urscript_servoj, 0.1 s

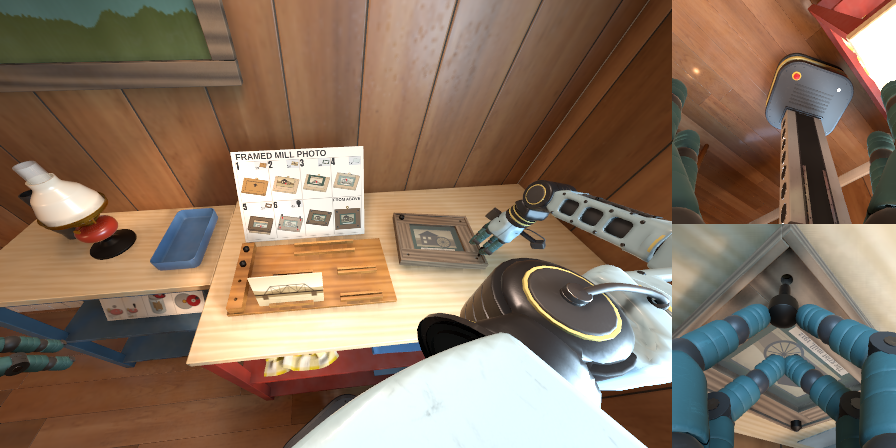R joints 88 127 -108 94 100 -61 -137, 200 -647 86, 24 4 -97, -15 99 0, 14, tips 19 -16 131, 19 15 130, -19 6 130, -19 -6 130. L joints 107 72 -93 121 -78 99 -22, 392 278 268, 0 0 -100, 32 -95 0, 112, tips 19 66 131, 19 -66 131, -19 -66 131, -19 66 131. Torso joints 756. Base. Head -36 46. Camera 116 -49 617, 56 -41 -72, -59 -81 0
servoj([1.5440, 2.2243, -1.8821, 1.6323, 1.7533, -1.0666, -2.3966]) # right
rq_move(222) # right
set_thumb([0.019, -0.016, 0.131]) # right
set_index([0.019, 0.015, 0.130]) # right
set_middle([-0.019, 0.006, 0.130]) # right
set_ring([-0.019, -0.006, 0.130]) # right
servoj([1.8760, 1.2622, -1.6270, 2.1140, -1.3690, 1.7229, -0.3826]) # left
rq_move(0) # left
set_thumb([0.019, 0.066, 0.131]) # left
set_index([0.019, -0.066, 0.131]) # left
set_middle([-0.019, -0.066, 0.131]) # left
set_ring([-0.019, 0.066, 0.131]) # left
set_torso([0.756])
set_base([0.000, 0.000, 0.0000])
set_head([-0.6330, 0.8095])

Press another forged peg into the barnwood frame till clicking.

servoj([1.5434, 2.2434, -1.9023, 1.6741, 1.7149, -1.0174, -2.3709]) # right
rq_move(255) # right
set_thumb([0.019, -0.012, 0.129]) # right
set_index([0.019, 0.008, 0.127]) # right
set_middle([-0.019, -0.001, 0.127]) # right
set_ring([-0.019, 0.002, 0.127]) # right
servoj([1.8750, 1.2632, -1.6277, 2.1151, -1.3703, 1.7214, -0.3828]) # left
set_base([0.000, 0.000, 0.0001])
